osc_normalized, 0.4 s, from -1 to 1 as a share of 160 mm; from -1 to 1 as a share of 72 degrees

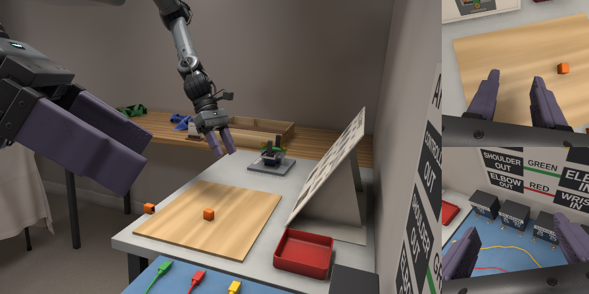R 374 -435 1178, 79 27 -55, 37 -92 9, 94. L 304 250 972, 50 -34 -80, -56 -83 0, 41. Base. Camera 506 -677 1263, -22 94 -28, 97 23 3

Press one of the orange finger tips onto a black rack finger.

[0.000, 0.000, 0.000, 0.000, 0.000, 0.000, -1.00, -0.122, -0.566, -0.100, -0.063, -0.108, 0.084, 0.13, 0.000, 0.000, 0.000]
